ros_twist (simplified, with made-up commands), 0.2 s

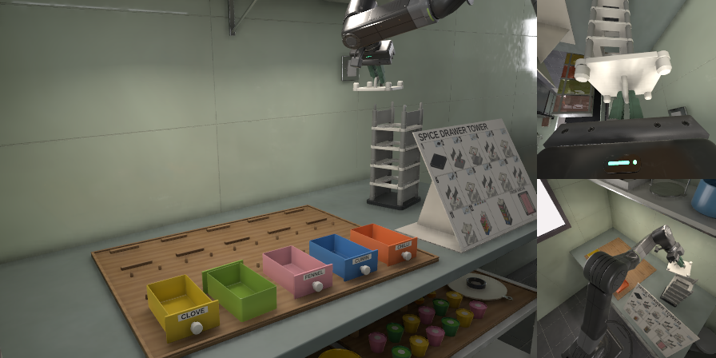R 709 -71 390, 24 -65 -72, 94 34 0, 8. Base. Camera -127 965 410, 78 -58 -24, -60 -80 -3

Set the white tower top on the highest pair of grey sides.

twist: {linear: {x: -0.032, y: -0.230, z: 0.011}, angular: {x: 0.02, y: 0.00, z: -0.41}}
gripper: {position: 0.000}
cmd_vel: {linear: {x: 0.000, y: 0.000}, angular: {z: 0.00}}
